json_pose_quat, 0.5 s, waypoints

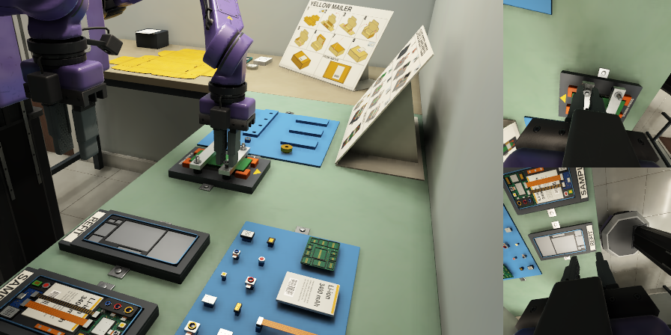R 380 -268 157, 0 0 -100, -100 0 0, 33. L 520 -26 55, 0 0 -100, -100 0 0, 15. Base. Camera 785 -702 411, -27 85 -46, 95 32 4
{"right": {"position": [0.380, -0.268, 0.157], "rotation": [0.000, -0.708, 0.707, -0.001], "gripper": 0.033}, "left": {"position": [0.520, -0.026, 0.055], "rotation": [0.000, -0.705, 0.709, 0.000], "gripper": 0.015}, "base": [0.000, 0.000, 0.000]}

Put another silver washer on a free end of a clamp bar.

{"right": {"position": [0.380, -0.269, 0.157], "rotation": [-0.002, -0.704, 0.710, 0.001]}, "left": {"position": [0.520, -0.026, 0.047], "rotation": [0.001, -0.705, 0.709, 0.000], "gripper": 0.025}, "base": [0.000, 0.000, -0.001]}
